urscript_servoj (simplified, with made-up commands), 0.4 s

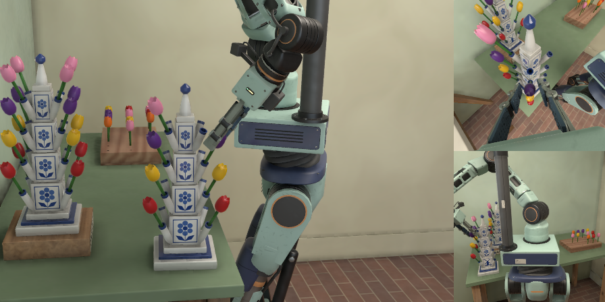R joints -61 39 54 106 -53 91 149, 91 393 308, 56 -25 -79, -25 -96 13, 42. Torso joints 425. Base. Camera -146 1579 643, 17 -94 -29, -98 -19 3
servoj([-1.0676, 0.6840, 0.9438, 1.8498, -0.9182, 1.5859, 2.5952])
rq_move(178)
set_torso([0.425])
set_base([0.000, 0.000, 0.0000])

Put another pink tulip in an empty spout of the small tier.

servoj([-1.0287, 0.7213, 1.0314, 1.8295, -0.9452, 1.6538, 2.6201])
